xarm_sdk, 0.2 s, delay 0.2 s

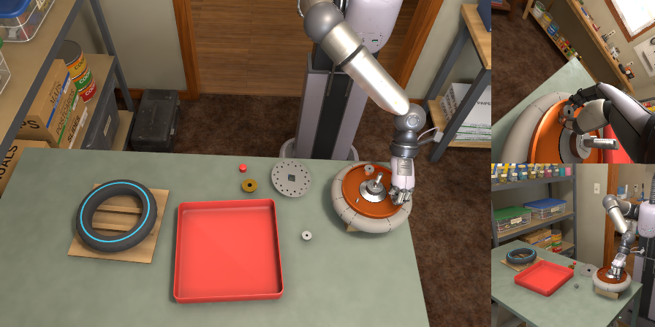R 589 47 121, -1 0 -100, 100 -3 -1, 17, tips 14 24 104, 20 54 105, 5 54 105, -8 36 47. Base. Camera 1129 -301 984, -58 -3 -81, -5 100 0
arm.set_servo_cartesian([589.2, 46.7, 121.3, -179.5, 0.1, 88.4])
arm.set_gripper_position(184)
arm.move_thumb(14.1, 23.6, 104.1)
arm.move_index(20.0, 53.6, 105.2)
arm.move_middle(5.2, 53.7, 105.4)
arm.move_ring(-8.3, 35.6, 47.2)
base.move(0.0, 0.0, 0.0)

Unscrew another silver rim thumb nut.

arm.set_servo_cartesian([588.5, 44.2, 121.6, -179.7, -0.1, 136.8])
arm.set_gripper_position(30)
arm.move_thumb(12.1, 41.0, 99.0)
arm.move_index(18.9, 45.1, 101.6)
arm.move_middle(5.0, 43.7, 100.8)
arm.move_ring(-8.2, 34.9, 47.9)
